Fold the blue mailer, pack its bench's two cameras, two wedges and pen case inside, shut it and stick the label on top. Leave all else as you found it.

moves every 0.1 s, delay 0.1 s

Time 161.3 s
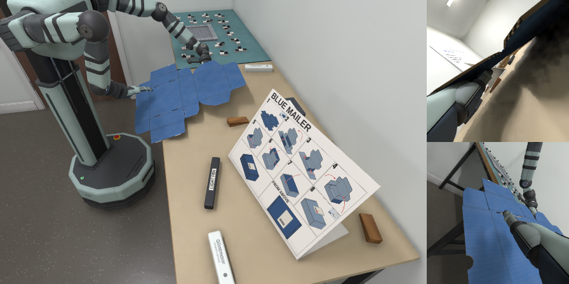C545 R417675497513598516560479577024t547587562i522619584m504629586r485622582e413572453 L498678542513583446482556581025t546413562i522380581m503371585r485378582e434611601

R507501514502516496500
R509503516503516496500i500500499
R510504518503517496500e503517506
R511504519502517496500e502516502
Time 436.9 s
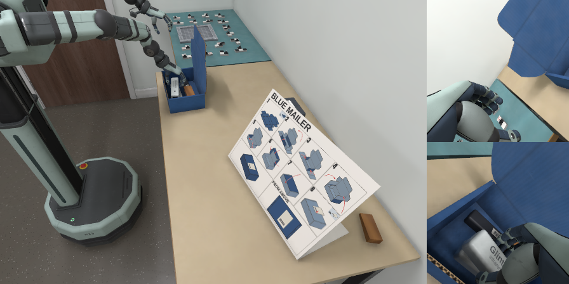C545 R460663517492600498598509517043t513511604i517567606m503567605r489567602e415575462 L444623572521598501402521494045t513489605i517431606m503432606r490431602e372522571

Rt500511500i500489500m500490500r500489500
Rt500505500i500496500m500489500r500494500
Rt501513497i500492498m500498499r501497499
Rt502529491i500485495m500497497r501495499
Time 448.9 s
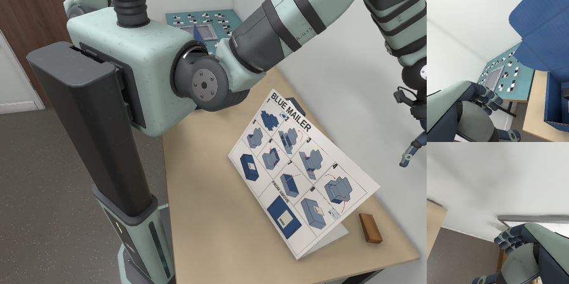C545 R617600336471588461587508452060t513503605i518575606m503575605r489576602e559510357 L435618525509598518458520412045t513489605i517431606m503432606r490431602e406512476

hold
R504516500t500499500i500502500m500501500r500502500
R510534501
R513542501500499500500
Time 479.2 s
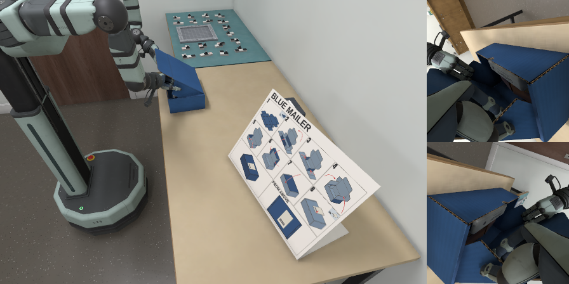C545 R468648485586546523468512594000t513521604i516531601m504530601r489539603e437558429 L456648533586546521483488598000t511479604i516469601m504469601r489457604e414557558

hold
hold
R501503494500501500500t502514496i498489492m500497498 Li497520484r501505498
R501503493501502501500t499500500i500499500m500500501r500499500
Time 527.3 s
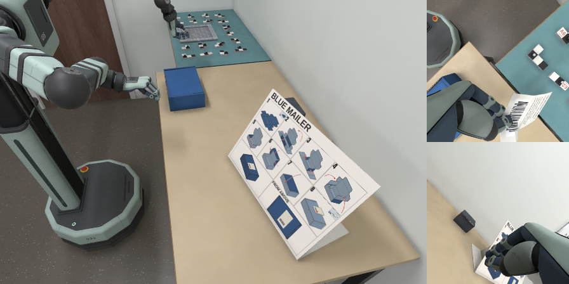C545 R456627439557582502582443502000t512535605i518542606m504541605r489542602e424575372 L472628571581550532547413518000t514470604i518462604m504464604r489462602e390547567

hold
hold
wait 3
Li498513493m501510492
hold
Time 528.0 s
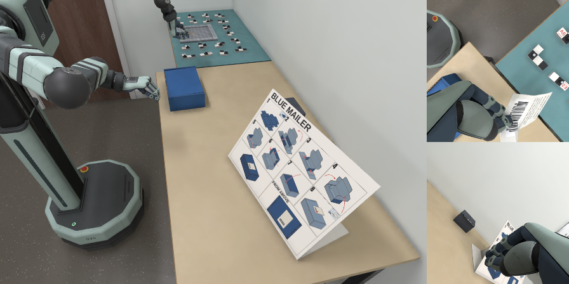C545 R456627439557582502582443502000t512535605i518542606m504541605r489542602e424575372 L472628571581550532546413518000t514470604i518463604m504464604r489462602e390547567

hold
hold
hold
hold
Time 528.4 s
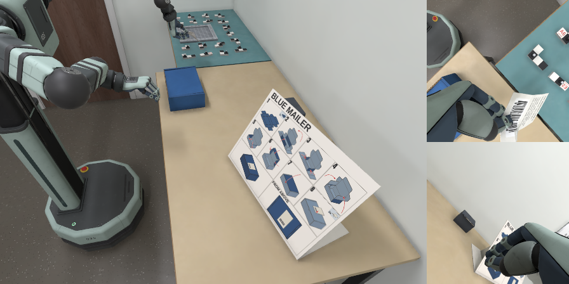C545 R456627439557582502582443502000t512535605i518542606m504541605r489542602e424575372 L472628571581550532546413518000t514470604i517462604m504464603r489462602e390547567

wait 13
Re504489504
Re508480508 Lt499478490i498512494
Re508478510
R499499499e508477511
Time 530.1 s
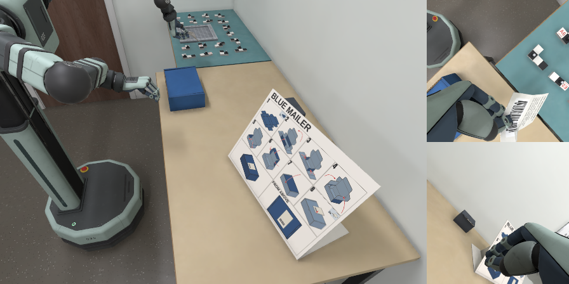C545 R456627440557582502582443502000t512535605i518542606m504541605r489542602e426568375 L472627571581550532546413518000t514470604i518462604m504464603r489462602e390547567

Re507477513
R500499499e506478515
R500499499e506479516
Re506479518
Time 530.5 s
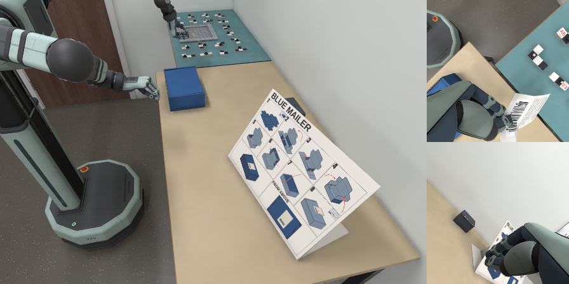C545 R456627440557582502582443502000t512535605i518542606m504541605r489542602e429561379 L472628571581550532546413518000t514470604i518462604m504464603r489462602e390547567

R499499499e505481519
R499499499e505483522
R503501502499497500500e504484521 L498499493499501500500
R510503510498490502500e501483515 L496502478498504500500
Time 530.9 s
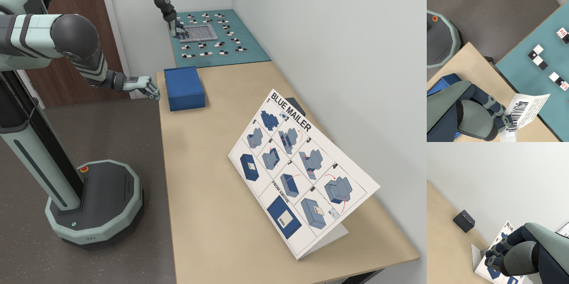C545 R456627440557582503582443502000t512535605i518542606m504541605r489542602e431552388 L472628571581550532547413518000t514470604i518462604m504464603r489462602e390547567

R515506517497485504500e499480514 L495503467498507500500
R516507518496484505500e498475525 L495503463497507501500
R517507518497484506500e497470542 L495503463497507501500
R518506518497484506500e494472552 L494504465497507501500
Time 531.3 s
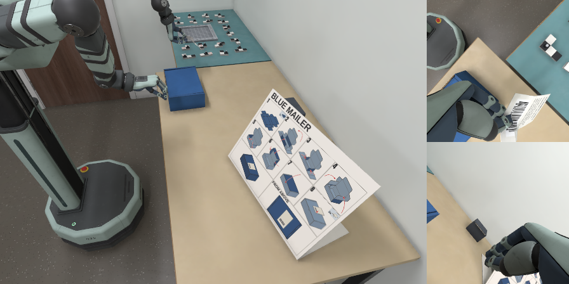C545 R463630448550586511582449524000t512535605i518542606m504541605r489542602e431538404 L470629557583552522549415517000t514470604i518462604m504464603r489462602e391547566

R518504518496483505500e493482547 L495503465496507500500
R517504519497483505500e496493531 L495503464496507500500
R517505519497483505500e499501518 L495503464497508501500
R517507518497483505500 L495503463497508501500
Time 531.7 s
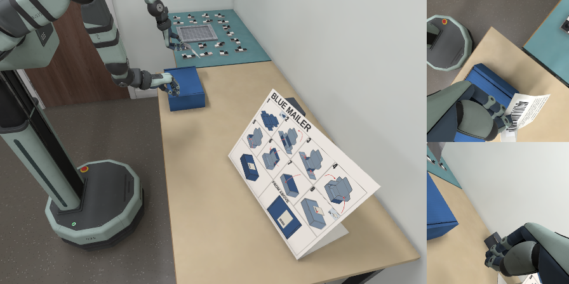C545 R469633456541590517578456544000t512535605i518542606m504541605r489542602e429533417 L468631543584553512551416516000t514470604i518462604m504464603r489462602e393547564

R517507518497483505500 L495504463497507500500
R517506520497483505500 L495504464497507500500
R516506521497484505500 L495503464497507501500
R516506521497484505500 L495503464497507501500
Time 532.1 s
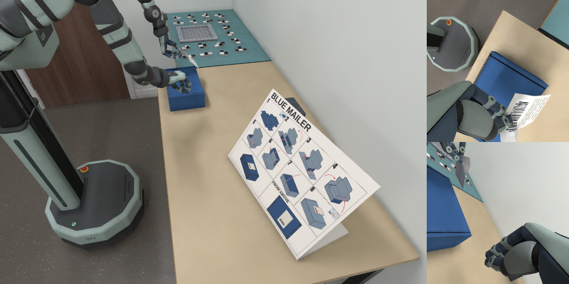C545 R477636465529593522567464565000t512535605i518542606m504541605r489542602e430536421 L466633526584554500553417514000t514470604i518462604m504464603r489462602e396548561

R517506520497483505500 L495504464497507500500
R517506520497483506500 L495504464497507500500
R512506521497486504500 L496508471497506501500
R504506524 L497517485
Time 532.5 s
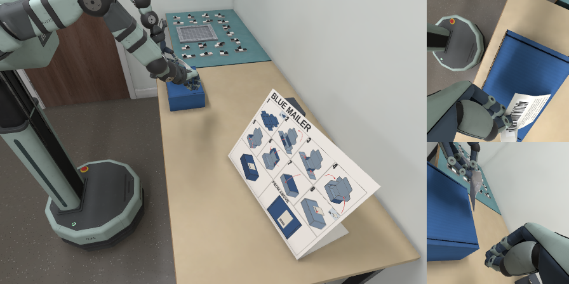C545 R485640474515596523550473582000t512535605i518542606m504541605r489542602e432545424 L465635510583554488555418512000t514470604i518462604m504464603r489462602e400549555

R497505528 L496524497
R495504529500500500500 L493525501
R496504529 L491525500
R496505528 L491525498
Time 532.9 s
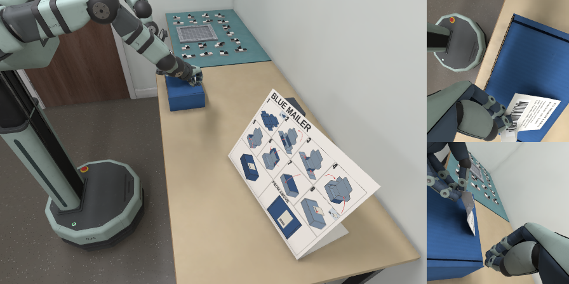C545 R486642486512597522546474585000t512535605i518542606m504541605r489542602e432550431 L463644506582555485557418512000t514470604i518462604m504464603r489462602e403555553

R496504522 L493520498
R497501510 L497509499
R499499502 L498502499
hold
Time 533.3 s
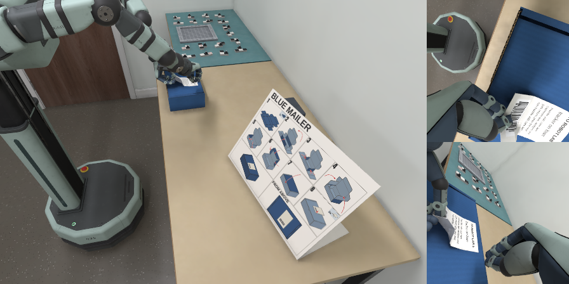C545 R485644495512597522546475585000t512535605i518542606m504541605r489542602e431553436 L461653506582555485557418512000t514470604i518462604m504464603r489462602e403560553

hold
L499499500
hold
R499499498
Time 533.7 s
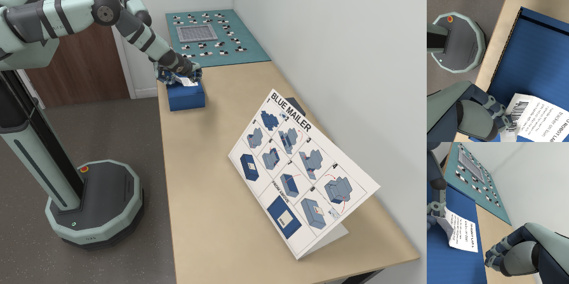C545 R485644495512597522546474585000t512535605i518542606m504541605r489542602e431553436 L461653506582555485556418512000t514470604i518462604m504464603r489462602e403560553

hold
L499499500
hold
hold
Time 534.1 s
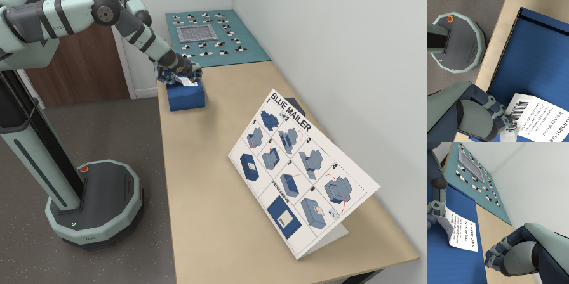C545 R485644495512597522546474585000t512535605i518542606m504541605r489542602e431553436 L461653506582555485556418512000t514470604i518462604m504464603r489462602e403560553

hold
hold
hold
hold
L499499500
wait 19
Lt499477490m501511492
hold
hold
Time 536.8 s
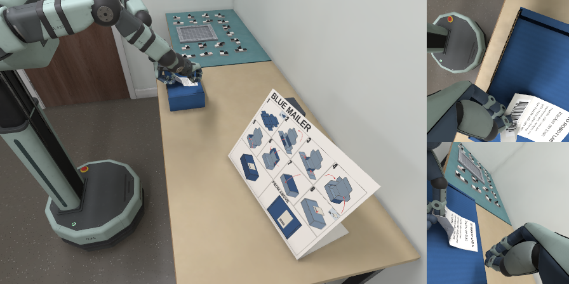C545 R485644495512597522546474585000t512535605i518542606m504541605r489542602e431553436 L461652506582555485556418512000t514470604i518462604m504464603r489462602e403560553

hold
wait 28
R498504512
R496509525
R495511530
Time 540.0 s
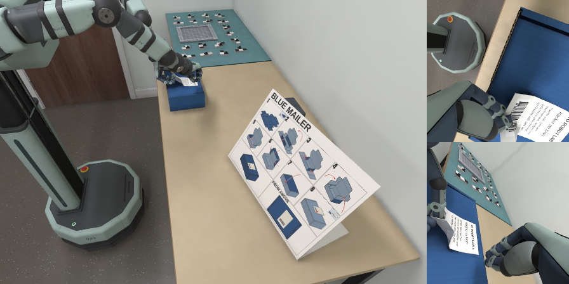C545 R485646498512597522546474585000t512535605i518542606m504541605r489542602e430555437 L461652506582555486556418512000t514470604i518462604m504464603r489462602e403560553

R496510530
R495513527
R495516523 Lt500474487i497513493m501512491
R496515514 Lt499477489i498511494m501511491
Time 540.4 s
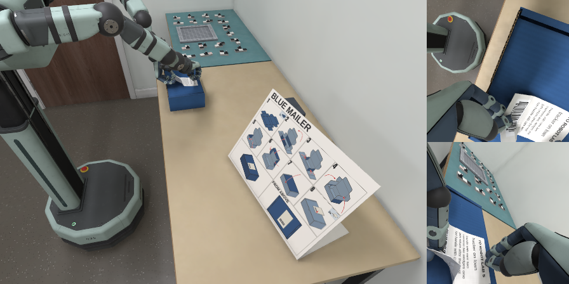C545 R483652511512597522546475585000t512535605i518542606m504541605r489542602e428564444 L461652506582555485556418512000t514470604i518462604m504464603r489462602e403560553

R497512504
Rt501508497i499494498m500498499
R498507498t503520491i498487494m500495497 Lt499476489m501512491
Rt505530482i498479489m501491494 Lt500473486i499514493m502513490
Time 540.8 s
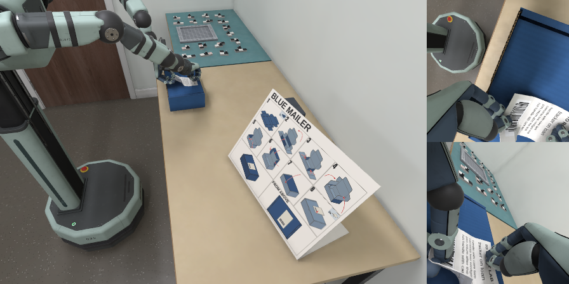C545 R483654513513597523546474585000t512537604i518543606m503541605r489542602e427570445 L461652506583555486556418512000t513469603i517462604m504464603r489462602e403560553

Rt503521489i497485493m501494496 Lt501470483i498516491m502514489
R499504498500500500500t502512493i497493496m501496498 Lt500472485i498515492
R498504497t503512493i499491496m501496499 Lt499479490i499512494m502512491
Rt501505497i500495498m500498500 Lt499484494i498510496m501509494
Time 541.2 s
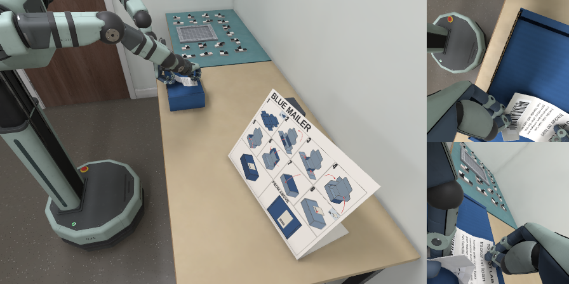C545 R483655514513597523546474585000t512545600i519538604m503539603r489542602e427571445 L461653506582555485556418512000t514468603i518461604m504465603r489462602e403560553

Rt500497500i501500500m500500501 Lt499495498i499503498m500503498
R499504497t500492503i503501501m501501502 Lt499500500i499500500m500499500
Lt499500499i499499500r500499500
Lt499500500m499498500r500498500
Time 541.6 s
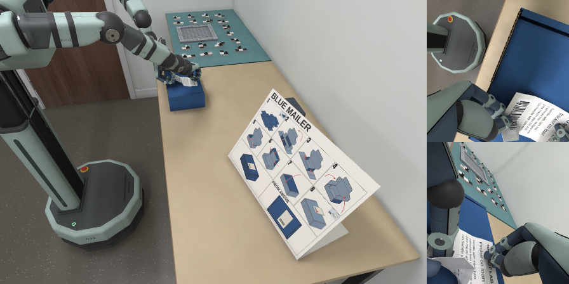C545 R483655514513596523546474585000t512543600i520539605m503538603r489542602e427571445 L461652506582555485556418512000t514470604i518460605m505464603r489462602e403560553

R498504497t498494502 Lt500501500i499500500
Ri501501500 Lt500503500i500497501m499496501r500496500
Rt497494501 Lt500507500i500489500m499487502r500491500
Lt499510501i500482500m499480503r500487500
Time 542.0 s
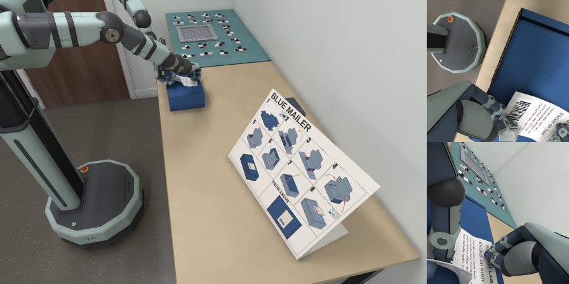C545 R483655514513596523546474585000t513543600i520539604m504538603r489542602e427571445 L461652506582555485556418512002t514473603i518457606m503460603r489457602e403560553

Rt496494501i501502501m499503502 Lt499507501i500481498m499481501r500490500
Lt499502501m500484500r500492500
Li500499500
Rt496494502 Lt500498500i500504501m501492500
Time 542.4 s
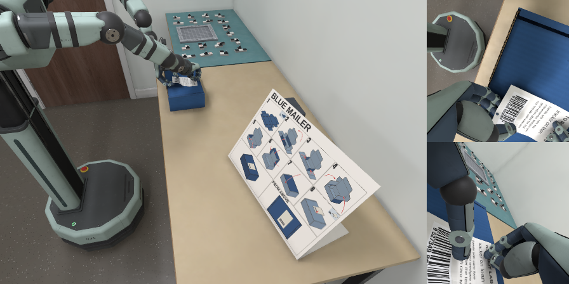C545 R483655514513596523546474585000t512542600i521539605m503538603r489542602e427571445 L461652506583554486556418512025t513479605i518441604m503444604r489446602e403560553

Ri501502501 Lt500497500
Rt496494501 L497502499501501500500m501494502
Ri502502501 Lm500495502
hold
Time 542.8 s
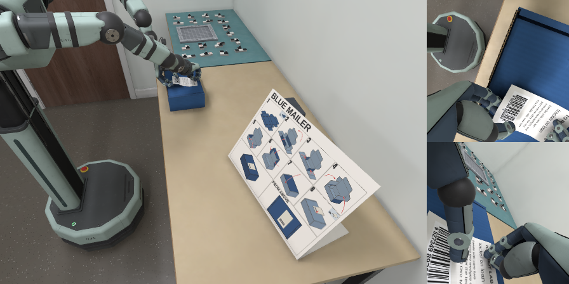C545 R483655514513596523546474585000t512542599i521540605m503538603r489542602e427571445 L461652506583554485556418512020t513477605i518445605m503442604r489445602e404560553

Rt495494502 Li500501501m500496502
Rt495494502i501503501 L497502500m500497502
hold
R498503497 L498502500m500497501
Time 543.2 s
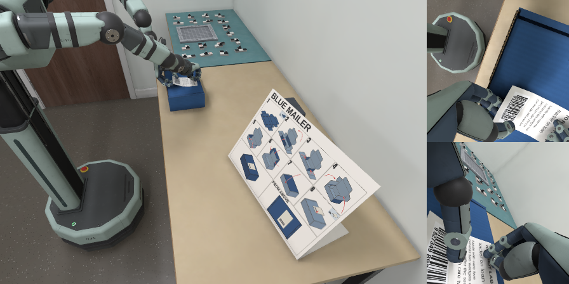C545 R483655514513596523546474585000t512542599i522540605m503538603r489542602e427571445 L461652506583554485556418512019t513476605i518446606m503443606r489445602e403560553

Lm500498501
hold
hold
R498502497 L497501499i500500499m501498500
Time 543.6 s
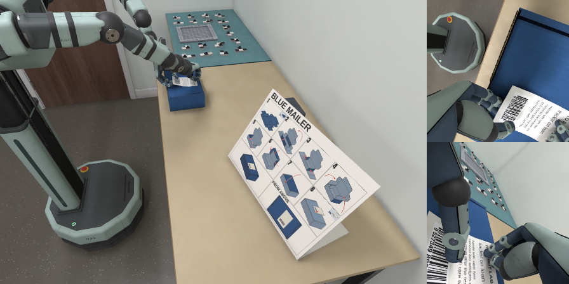C545 R483655514513596523546474585000t512542599i522541605m503538603r489542602e427571445 L461652506583555485556418512019t513476605i518446606m503444606r489445602e403560553

L486500497
L474498496i500499499
L467493499m500498501
L469489505i500499500m499499500
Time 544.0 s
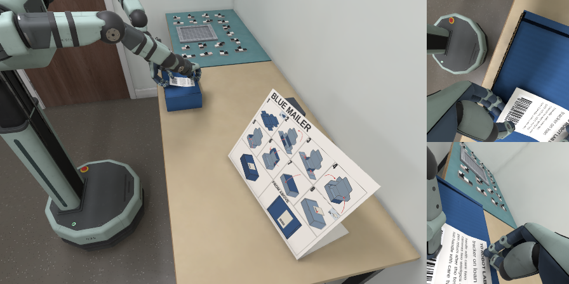C545 R483655514512597523546474585000t512541599i522542606m503537603r489542602e427570445 L454651505583555485556418511019t513476605i518446605m504444606r489445602e402559555

L474486510m499501500
L478484513m500502499
L479483514
R497502497 L479484514t500502500i500498501m500499500r500498500
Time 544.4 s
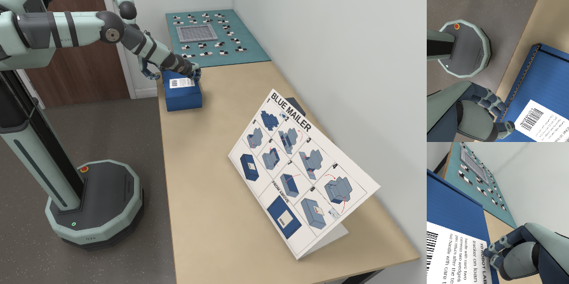C545 R483655514513597523546474585000t512541599i522542606m503537603r489542602e427570445 L443645511583554485556418511019t513476605i518445605m503444606r489445602e396554562

R492503495 L484487517t500505500i500494500m500495500r500495500
R486503493i500499500 L491490520t500509500i500491500m500492500r500492500
R482503493i499497499m500500501r500496500 L493491521t500511500i500490500m500490500r500490500
R481504493e502491495 L493491522t500512500i500489500m500489500r500489500
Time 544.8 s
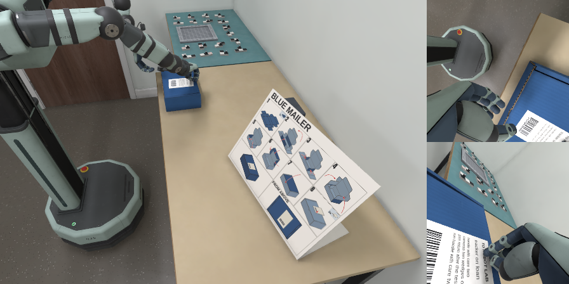C545 R480655512513596523546473585000t512541599i522542606m503540605r489542602e427567445 L437640519583554485556418511031t513482605i518439605m504438605r489439602e387550570

R480504494e504494493 L493491522t500512500i500489500m500489500r500488500e477501516
R480505493e504495493 L494491521t500510500i500491500m500491500r500490500
R480505493 L494491521i500494500
R481506493e502497495 L495491522
